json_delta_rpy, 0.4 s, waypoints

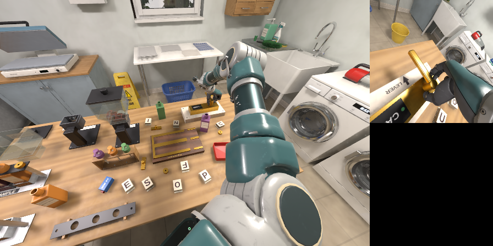R 513 -656 103, -3 0 -100, -1 -100 0, 38, tips 15 21 124, 24 74 126, 6 73 125, -10 40 66, -21 39 60. Base. Head -41 47. Camera 114 -59 636, 51 -45 -73, -66 -75 0

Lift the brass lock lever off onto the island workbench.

{"arm": {"position": {"x": -0.8, "y": 0.4, "z": -1.3}, "rotation": {"roll": -0.3, "pitch": 0.4, "yaw": 0.0}, "grip": 0.34, "thumb": {"thumb_x": 0.0, "thumb_y": 5.0, "thumb_z": 0.0}, "index": {"index_x": 0.0, "index_y": -5.0, "index_z": 0.0}, "middle": {"middle_x": 0.0, "middle_y": -3.0, "middle_z": 0.0}, "ring": {"ring_x": 0.0, "ring_y": 0.0, "ring_z": 0.1}, "little": {"little_x": 0.4, "little_y": -0.8, "little_z": -0.4}}, "base": {"forward": 0.0, "left": 0.1, "turn_left": 0.0}}
